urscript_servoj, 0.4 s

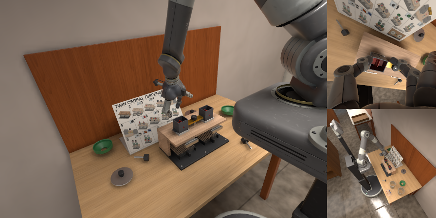R joints -44 34 -26 126 -3 15 89, 522 105 265, 24 -16 -96, 32 -92 24, 47, tips 0 -36 176, 30 123 158, 0 34 178, -30 123 159. Torso joints 920. Base. Camera -93 524 678, 76 -44 -48, -54 -84 -8
servoj([-0.7746, 0.5954, -0.4586, 2.2015, -0.0608, 0.2654, 1.5483])
rq_move(176)
set_thumb([0.000, -0.036, 0.176])
set_index([0.030, 0.123, 0.158])
set_middle([0.000, 0.034, 0.178])
set_ring([-0.030, 0.123, 0.159])
set_torso([0.920])
set_base([0.000, 0.000, 0.0000])

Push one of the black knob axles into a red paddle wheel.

servoj([-0.9565, 0.8349, -0.4543, 1.9913, -0.0544, 0.3210, 1.5472])
rq_move(175)
set_index([0.030, 0.125, 0.157])
set_middle([0.000, 0.035, 0.178])
set_ring([-0.030, 0.126, 0.156])
set_base([0.000, 0.000, 0.0001])
